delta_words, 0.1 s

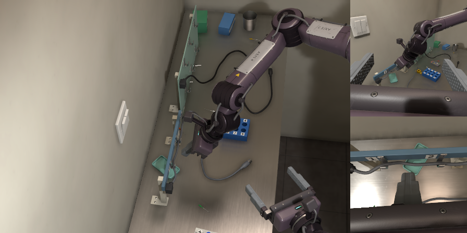R -63 1421 1015, -58 81 8, 13 0 99, 0. L 153 1162 732, -46 7 89, 89 9 45, 110. Camera 2381, -5 77 63, 100 7 0

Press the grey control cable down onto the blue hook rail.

R right 35 up 22 away 15 ccw 3 tipleft 2 open 38 L right 0 tipaway 0
